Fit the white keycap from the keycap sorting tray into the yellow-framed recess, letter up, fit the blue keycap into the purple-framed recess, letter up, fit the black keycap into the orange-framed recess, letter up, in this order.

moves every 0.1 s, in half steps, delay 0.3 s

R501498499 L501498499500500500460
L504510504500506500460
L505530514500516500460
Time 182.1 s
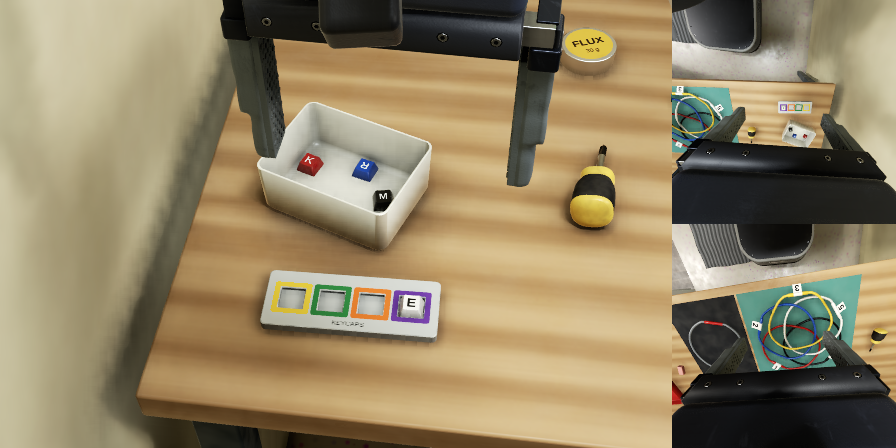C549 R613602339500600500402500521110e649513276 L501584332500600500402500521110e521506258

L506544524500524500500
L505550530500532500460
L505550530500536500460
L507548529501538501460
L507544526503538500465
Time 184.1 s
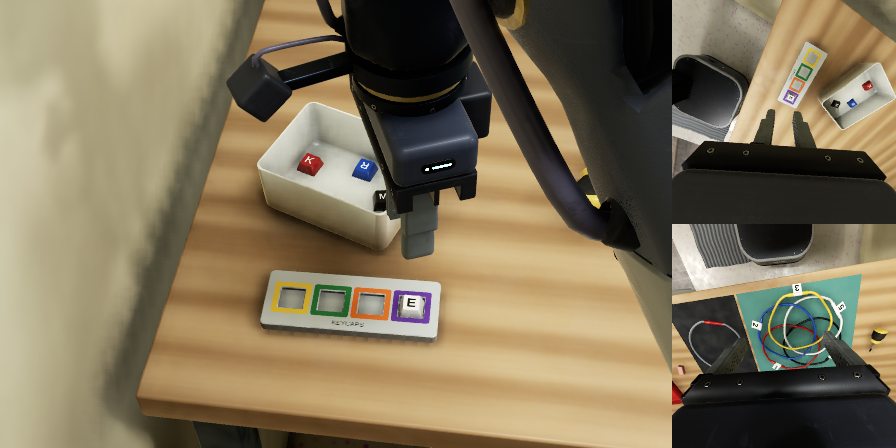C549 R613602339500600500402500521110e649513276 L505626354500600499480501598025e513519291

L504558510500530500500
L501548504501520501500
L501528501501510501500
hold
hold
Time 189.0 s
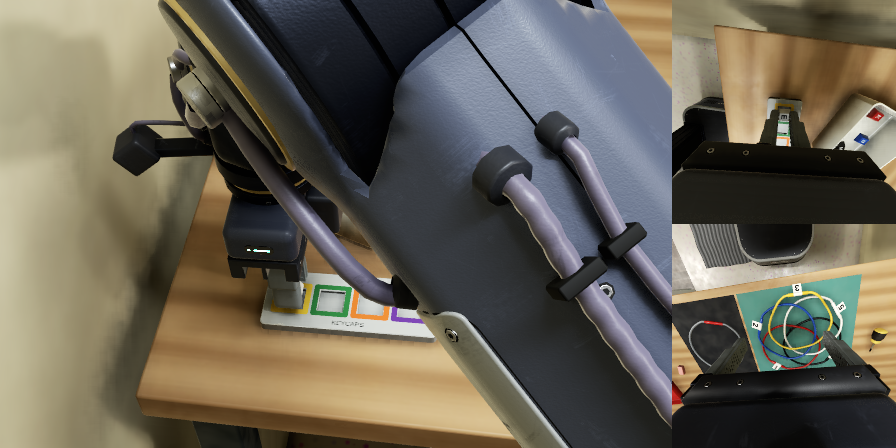C549 R613602339500600500402500521110e649513276 L482649361500600500513500599015e499539304

L501502499
L500502497
hold
hold
hold
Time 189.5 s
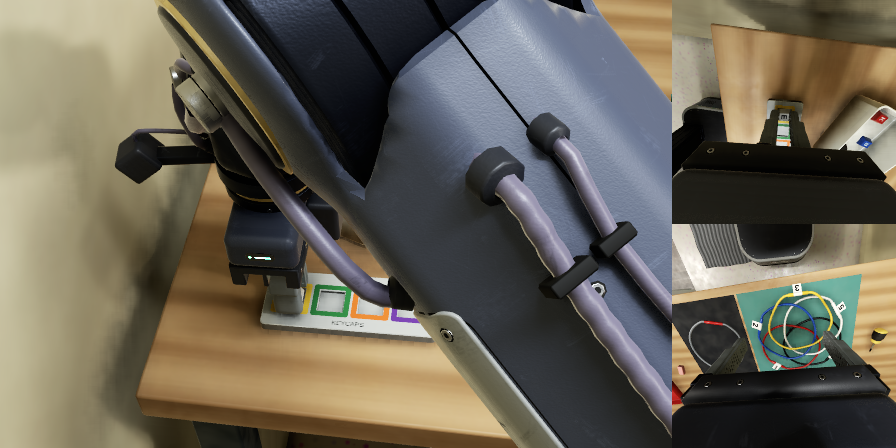C549 R613602339500600500402500521110e649513276 L482651361500600500513500599015e499540305

L501498499501500501506
hold
hold
hold
hold
hold
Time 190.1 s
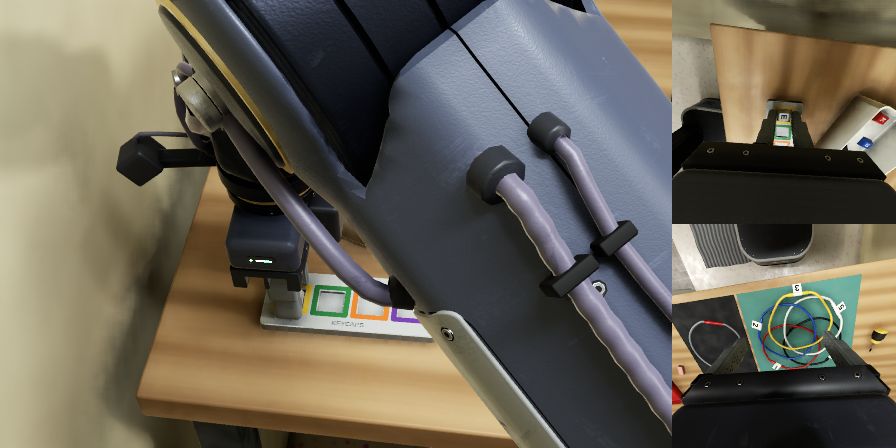C549 R613602339500600500402500521110e649513276 L482651361500600501513499599021e499540305

L501482499
L503464500500496500504
L507452507500482500500
L510450518500468500500
L514456528500462500500
L514468531500460500500
L517480531500462500500
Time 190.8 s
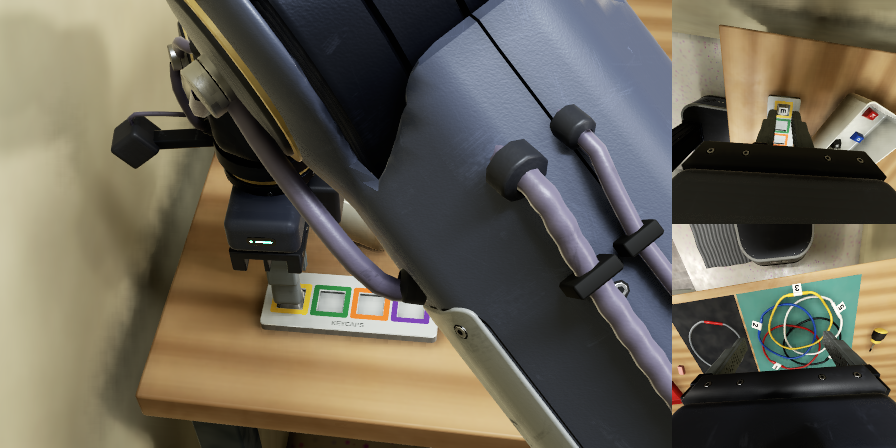C549 R613602339500600500402500521110e649513276 L483646361500600500508500600021e500537303

L517486531500462500500
L518490532500460500500
L517492531500460500500
L515494532500460500500
L517496531500462500500
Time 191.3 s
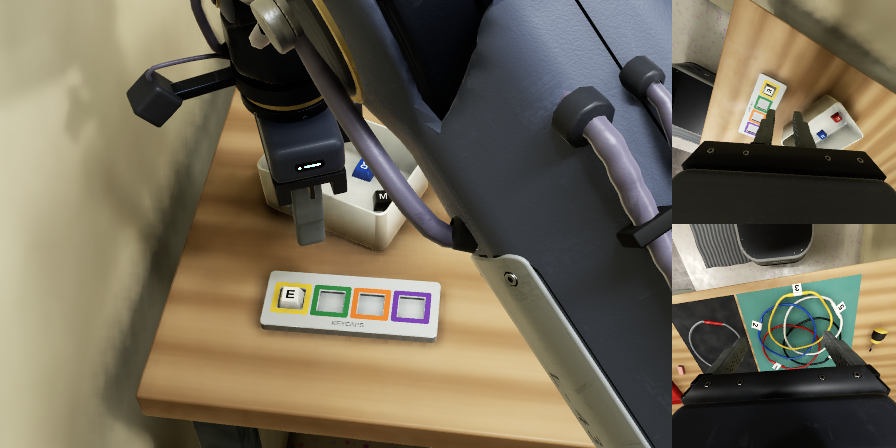C549 R613602339500600500402500521110e649513276 L486638370500600501473499596025e505536307

L515498532500462500500
L518498532500462500500
L516498534500462500500
L518498535500460500500
L519498539500460500500
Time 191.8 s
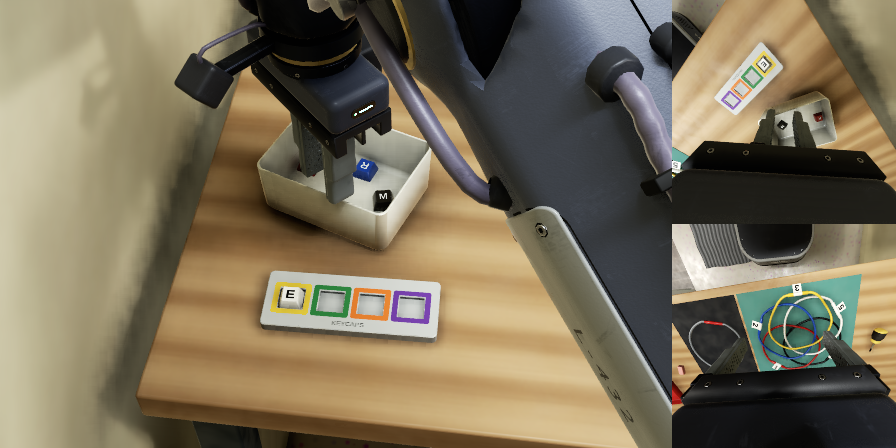C549 R613602339500600500402500521110e649513276 L490637379500600500441500581025e510539313

L520500541500462500500
L520502538501470501500
L516504534501478501500
L512502519500488500500
L505500506
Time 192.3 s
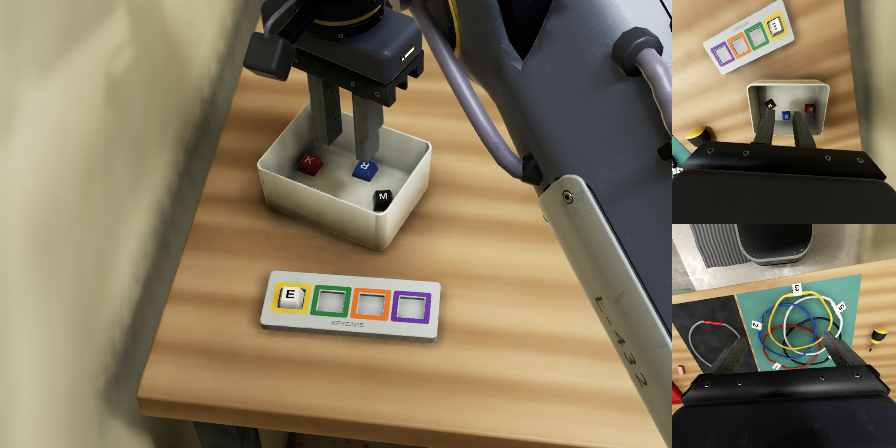C549 R613602339500600500402500521110e649513276 L495637389500600500417500555025e515546320

hold
hold
L500518497
L499542499
L500558500
